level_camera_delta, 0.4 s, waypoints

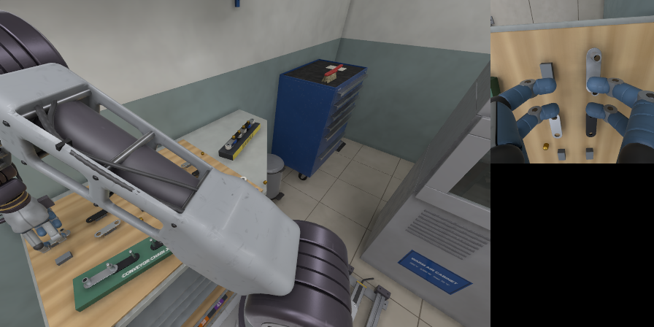R -556 535 303, 0 100 0, -72 0 69, 35, tips 18 -26 130, 18 25 131, -18 25 130, -18 -25 130. Base. Camera 604, 0 65 76, 100 0 0

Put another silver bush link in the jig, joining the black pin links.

R465519518500496501500t500500500i500499500m500500500r500499500 B500500500
